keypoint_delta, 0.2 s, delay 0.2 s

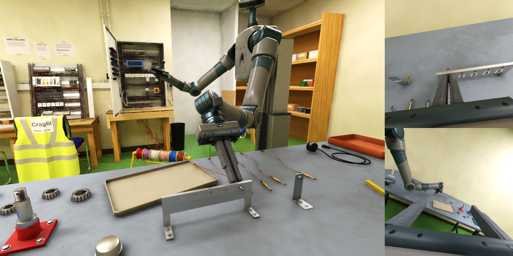R -205 -65 1312, 23 10 -97, -91 -32 -25, 128. L 108 245 466, 22 69 -69, -95 1 -30, 7. Camera 327, 0 23 97, 100 2 0

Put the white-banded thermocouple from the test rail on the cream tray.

R500500500 L494501518506499503494500499
